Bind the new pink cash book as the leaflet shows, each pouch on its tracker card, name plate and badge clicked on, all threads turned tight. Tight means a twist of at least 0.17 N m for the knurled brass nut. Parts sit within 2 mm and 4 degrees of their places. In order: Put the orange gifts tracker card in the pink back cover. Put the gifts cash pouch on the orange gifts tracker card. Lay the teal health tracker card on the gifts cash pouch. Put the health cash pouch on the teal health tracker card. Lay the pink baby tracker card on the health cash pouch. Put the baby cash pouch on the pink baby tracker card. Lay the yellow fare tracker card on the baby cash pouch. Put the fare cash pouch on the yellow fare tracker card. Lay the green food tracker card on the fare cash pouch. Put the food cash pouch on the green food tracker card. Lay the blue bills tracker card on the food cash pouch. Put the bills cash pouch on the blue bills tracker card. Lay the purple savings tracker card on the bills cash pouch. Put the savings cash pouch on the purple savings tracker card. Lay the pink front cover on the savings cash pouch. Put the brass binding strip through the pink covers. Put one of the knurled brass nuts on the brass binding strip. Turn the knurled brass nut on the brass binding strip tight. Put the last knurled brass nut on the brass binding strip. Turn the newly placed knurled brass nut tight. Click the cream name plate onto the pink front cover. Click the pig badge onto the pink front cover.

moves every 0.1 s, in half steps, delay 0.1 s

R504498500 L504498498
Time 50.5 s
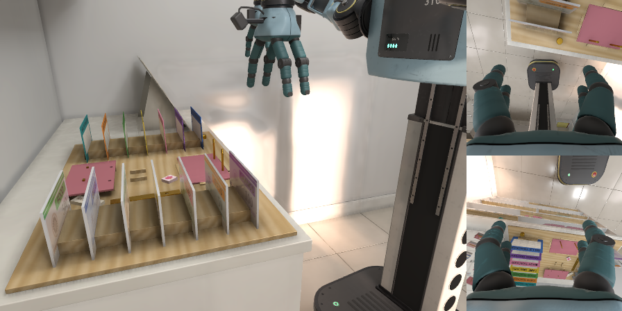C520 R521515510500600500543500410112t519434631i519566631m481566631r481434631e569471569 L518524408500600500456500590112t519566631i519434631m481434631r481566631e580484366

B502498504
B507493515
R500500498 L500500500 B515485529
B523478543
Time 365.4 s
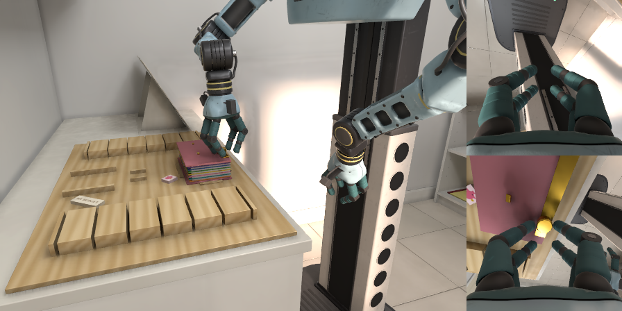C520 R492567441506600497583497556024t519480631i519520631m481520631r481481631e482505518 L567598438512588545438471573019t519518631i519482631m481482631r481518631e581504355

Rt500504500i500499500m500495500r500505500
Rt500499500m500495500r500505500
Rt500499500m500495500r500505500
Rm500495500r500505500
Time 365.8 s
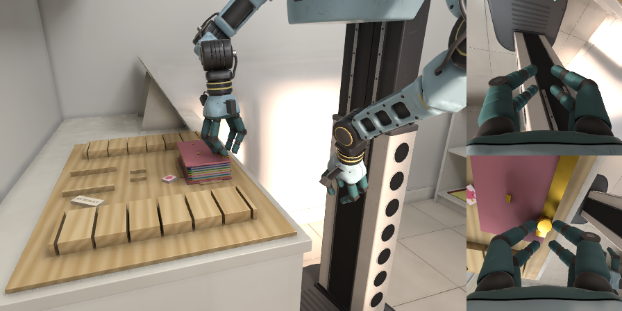C520 R492567441506600497583497556023t519481631i519520632m481514631r481486631e482505518 L567598438512588545438471573019t519518631i519482631m481482631r481518631e581504355

Rm500495500r500505500
Rm500495500r500505500
Rm500495500r500505500
Rm500495500r500505500
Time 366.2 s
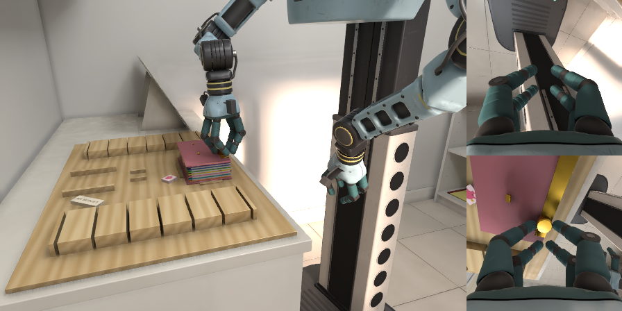C520 R492567441506600497583497556023t519480631i519520631m481509631r481491631e482505518 L567598438512588545438471573019t519518631i519482631m481482631r481518631e581504355

Rt500507497i500488496m500490495r500510495
Rt500523490i500466482m500470479r500529480
Rt500534479i500452463m500458458r500542459
Rt500536476i500450456m500456452r500544453
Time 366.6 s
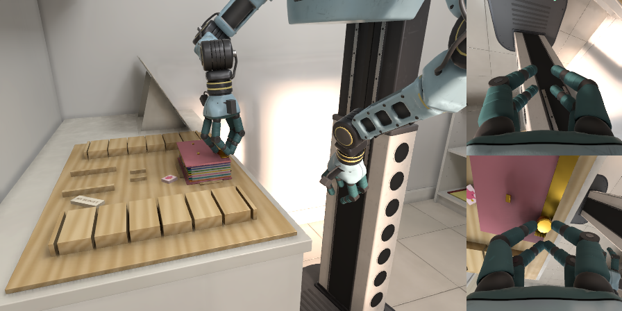C520 R492567441506600497583497556012t519487628i519515629m481505630r481495630e482505518 L567598438512588545438471573019t519518631i519482631m481482631r481518631e581504355

R502502502t500530481i500455462m500458457r500542457
R502506502i500457464m500458457
Ri500457463m500457456r500542456
Rt499529480i500456461m500457454r500543454
hold
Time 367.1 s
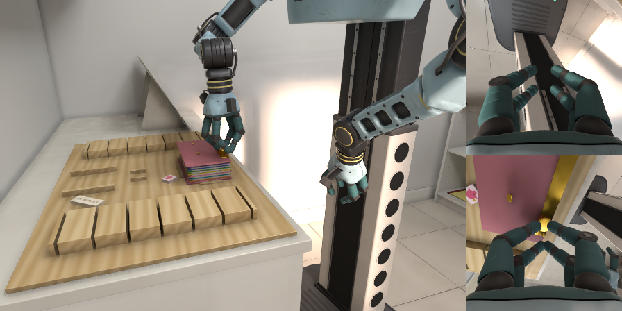C520 R492566441506600497582497557007t519488628i519512628m481504630r481496630e482505518 L567598438512588545438471573019t519518631i519482631m481482631r481518631e581504355

hold
R500500502500500500500
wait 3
R502500502500500500500
hold
Rm500458454r500542454
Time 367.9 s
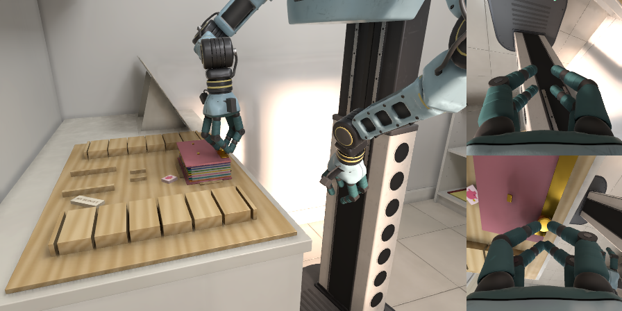C520 R492566441506600498583496556007t519488628i519512629m481504630r481496630e482505518 L567598438512588545438471573019t519518631i519482631m481482631r481518631e581504355

hold
Rm500459454r500541454
Rt500526484i500460468m500463462r500536462
Rt500511495i500478488m500484486r500516486
Rt500494502i500503500m500513500r500486500
R500500502t500488504i500512503m500524503r500476503
Rt499486504i500514503
